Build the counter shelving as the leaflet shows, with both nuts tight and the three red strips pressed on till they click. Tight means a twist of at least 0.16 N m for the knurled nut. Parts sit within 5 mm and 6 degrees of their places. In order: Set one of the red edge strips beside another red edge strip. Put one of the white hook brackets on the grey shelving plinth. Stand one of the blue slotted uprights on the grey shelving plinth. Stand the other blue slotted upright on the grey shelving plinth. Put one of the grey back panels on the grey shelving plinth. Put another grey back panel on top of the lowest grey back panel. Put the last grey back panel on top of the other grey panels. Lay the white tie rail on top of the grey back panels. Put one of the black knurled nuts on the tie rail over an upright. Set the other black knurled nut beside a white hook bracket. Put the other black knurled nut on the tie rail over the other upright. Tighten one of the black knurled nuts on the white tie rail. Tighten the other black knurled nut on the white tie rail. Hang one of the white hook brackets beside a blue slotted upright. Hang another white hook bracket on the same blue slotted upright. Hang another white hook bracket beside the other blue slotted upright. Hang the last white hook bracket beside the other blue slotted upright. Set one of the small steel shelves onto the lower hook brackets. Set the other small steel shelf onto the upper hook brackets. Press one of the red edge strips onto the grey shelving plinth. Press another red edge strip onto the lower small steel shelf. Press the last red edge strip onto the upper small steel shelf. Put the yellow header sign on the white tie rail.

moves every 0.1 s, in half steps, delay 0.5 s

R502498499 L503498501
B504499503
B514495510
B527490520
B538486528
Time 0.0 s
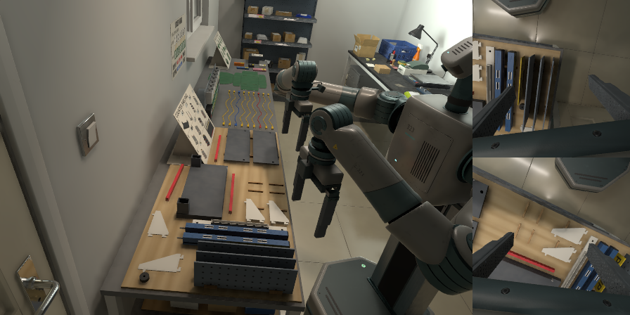C531 R563636516501600500525500403128e566605592 L556631406500600500525500403128e607599349

L493504500 B545484532
B546484532
B540486529
B529490522
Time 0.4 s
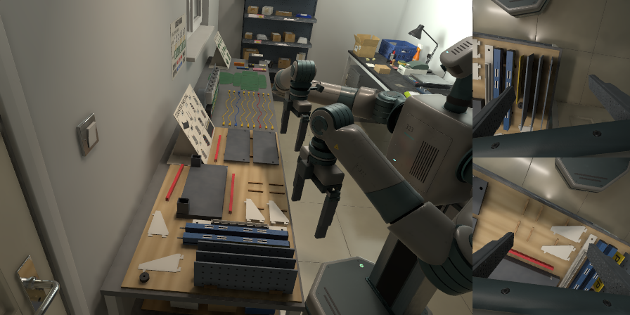C531 R561635515500600500526500403128e562605591 L556630405500600500526500403128e606599348

B516495512
hold
hold
hold
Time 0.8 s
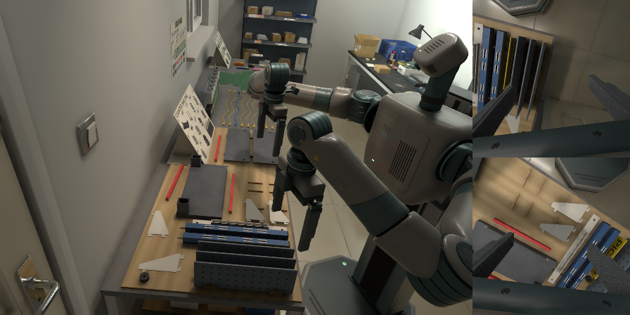C531 R536636504501600500535500406128e535606581 L541631394501600500535500406128e600599343

hold
hold
R500500500
hold
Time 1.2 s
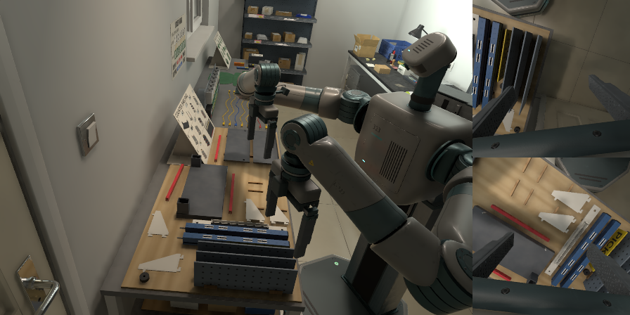C531 R530636500501600500538500407128e523605575 L539631390500600500538500408128e598599340

hold
hold
hold
R498500501500502500460
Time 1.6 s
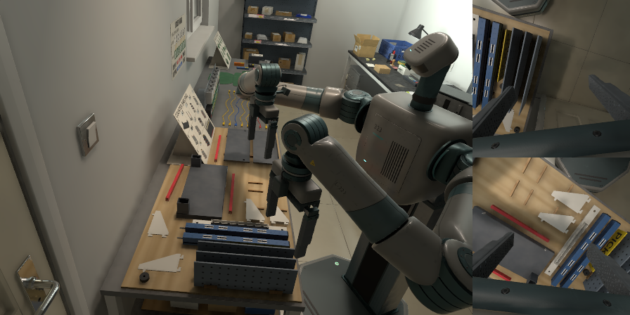C531 R530636500501600500538500407128e523605575 L539631390500600500538500408128e598599340

R488508507500516500460e508488516
R473518514500532500460e516476537
R459526520500544500460
R449532524500550500460
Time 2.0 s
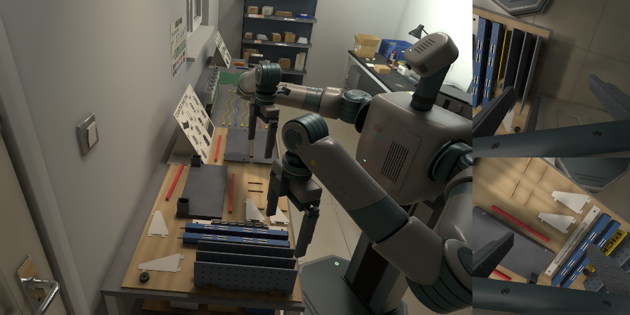C531 R531636500501600500538500407128e523605575 L539631390500600500538500408128e598599340

R442538528500550500500
R434542530501552502500
R428546532499552503500
R425548534499552503500
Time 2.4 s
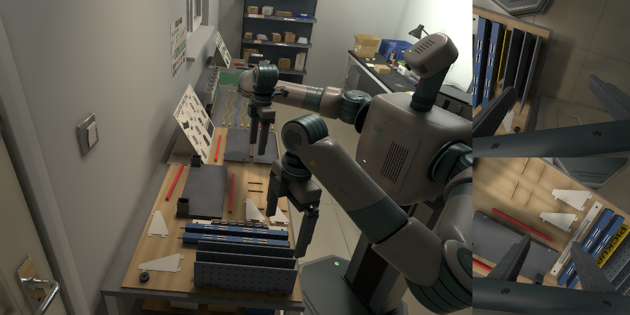C531 R529637501501600500531500405070e524604578 L539631390500600500538500408128e597599340

R421550536499550503500
R420550537501550502503
R418552538501550502500e515462528
R418552538501552502496e512454523
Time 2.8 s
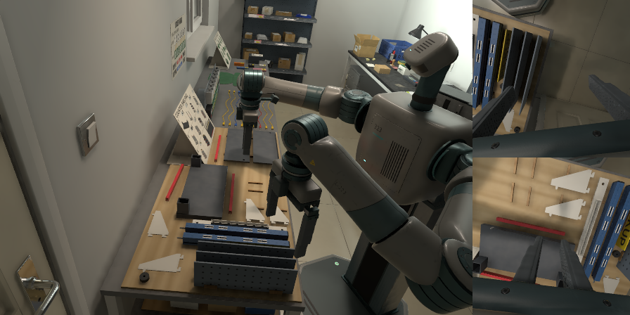C531 R518644505501600500500500400030e527605584 L539631390500600500538500408128e598599340

R416550539499552503500e510466517
R417550541499554503500
R418550538499552503500
R420552537499552503500
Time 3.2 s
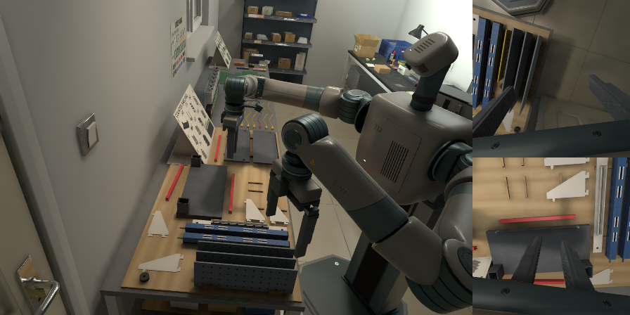C531 R505652511501600500472500404033e530609588 L539631390500600500538500408128e598599340

R418552535499550503500
R418552535501550502500
R418550535501550502500
R418550535501552502500
